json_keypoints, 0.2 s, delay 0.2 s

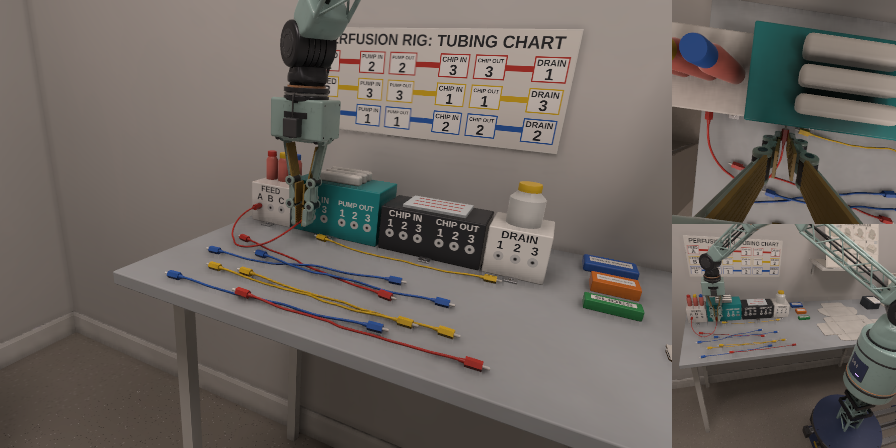R 821 -521 57, 0 0 -100, -100 -1 0, 11. Base. Camera 358 259 343, 42 -85 -32, -89 -46 6
{"arm": {"points": [820.7, -520.6, 177.1, 836.3, -520.6, 57.1, 805.2, -520.8, 57.1]}, "base": [0.0, 0.0, 0.000]}

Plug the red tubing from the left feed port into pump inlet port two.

{"arm": {"points": [820.9, -530.8, 176.8, 830.8, -530.8, 56.8, 810.8, -530.9, 56.8]}}
